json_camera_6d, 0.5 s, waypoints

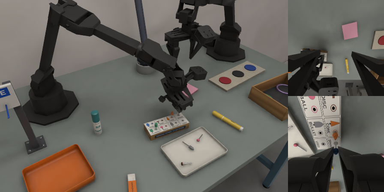R 128 47 804, 26 68 69, -40 -58 71, 9. L 141 -134 802, 1 79 61, 88 -29 37, 66. Camera 596, -1 -78 -62
{"right": {"position": [0.128, 0.047, 0.804], "rotation": [-0.881, 0.458, -0.121, -0.398, -0.576, 0.714], "gripper": 0.009}, "left": {"position": [0.141, -0.134, 0.802], "rotation": [-0.468, -0.533, 0.705, 0.884, -0.290, 0.367], "gripper": 0.066}}

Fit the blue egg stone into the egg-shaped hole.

{"right": {"position": [0.126, 0.031, 0.789], "rotation": [-0.873, 0.477, -0.096, -0.395, -0.581, 0.711], "gripper": 0.000}, "left": {"position": [0.141, -0.134, 0.802], "rotation": [-0.468, -0.533, 0.705, 0.884, -0.290, 0.368], "gripper": 0.066}}
